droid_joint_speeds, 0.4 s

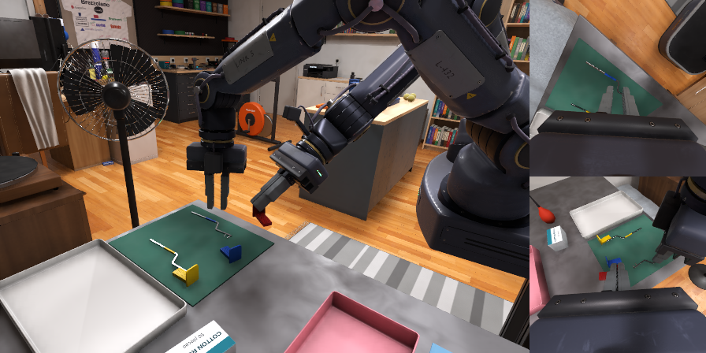R joints -69 76 -17 73 -41 -2 50, 414 422 94, 43 65 -63, 84 -55 0, 1. L joints 31 44 22 80 -47 62 -53, 524 409 54, -3 8 -100, -88 -47 -1, 16. Torso joints 541. Camera 155 846 356, 47 -79 -39, -85 -52 4

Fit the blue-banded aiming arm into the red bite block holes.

[0.00, 0.00, 0.00, 0.00, 0.00, 0.00, 0.00, 1.00, 0.05, 0.10, -0.07, 0.04, -0.06, -0.17, 0.01, 0.85, 0.000]
